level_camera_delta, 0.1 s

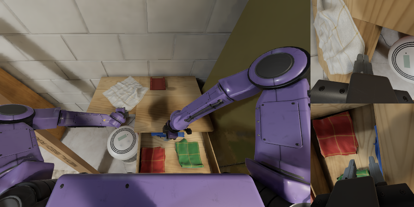R 68 645 210, -23 97 -6, -1 6 100, 32. L -226 663 400, -3 72 69, 4 69 -72, 2. Base. Head 0 54. Camera 1530, 0 81 58, 100 0 0

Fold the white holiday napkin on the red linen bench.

L500503498500500500498 E500499
